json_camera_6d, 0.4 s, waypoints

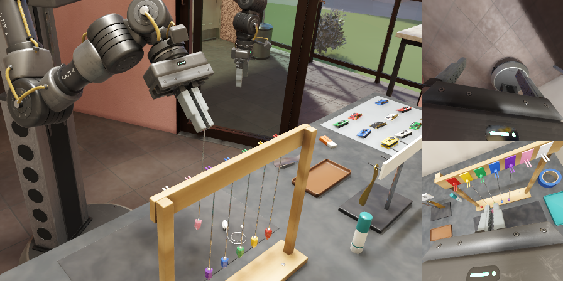R -14 -30 681, 45 89 -11, -77 32 -55, 6. L 118 -238 1496, -4 87 49, -26 47 -84, 110. Base. Camera 609, 4 -87 -49
{"right": {"position": [-0.014, -0.030, 0.681], "rotation": [0.455, -0.330, -0.827, -0.771, 0.319, -0.551], "gripper": 0.006}, "left": {"position": [0.118, -0.238, 1.496], "rotation": [0.964, 0.162, -0.209, -0.262, 0.468, -0.844], "gripper": 0.110}, "base": [0.000, 0.000, 0.000]}

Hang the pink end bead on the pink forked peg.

{"right": {"position": [-0.040, 0.014, 0.602], "rotation": [0.482, -0.351, -0.803, -0.748, 0.312, -0.586], "gripper": 0.000}, "left": {"position": [0.118, -0.237, 1.497], "rotation": [0.964, 0.162, -0.209, -0.262, 0.469, -0.844], "gripper": 0.110}, "base": [0.000, 0.000, 0.000]}
